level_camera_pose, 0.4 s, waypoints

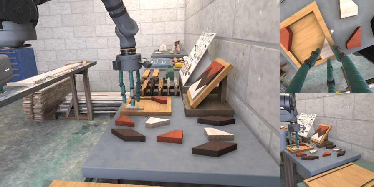R -48 282 864, 2 100 0, 16 0 -99, 53. Base. Camera 338, -1 28 96, 100 4 0
R488570466502600500516500401053 B500500500

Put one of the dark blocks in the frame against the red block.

R501565453518598504550495413080
